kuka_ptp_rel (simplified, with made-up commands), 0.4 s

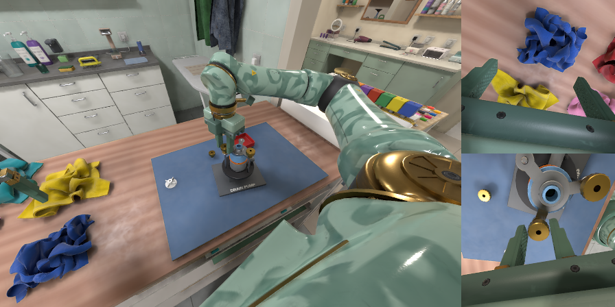R joints 90 59 -74 120 -133 125 98, 417 -263 181, 0 -1 -100, -99 -15 0, 32. L joints 108 41 -95 91 135 -112 87, 525 222 207, 0 0 -100, 0 100 0, 110. Torso joints 327. Base. Head -40 46. Camera 133 -52 514, 54 -44 -72, -64 -77 0

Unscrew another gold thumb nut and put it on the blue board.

R: PTP_REL {A1 1.19, A2 0.17, A3 -1.59, A4 -0.18, A5 1.09, A6 -1.33, A7 -8.78}
R: GRIP(0.0)
L: PTP_REL {A1 0.00, A2 -0.10, A3 0.00, A4 -0.20, A5 0.04, A6 -0.05, A7 -0.07}
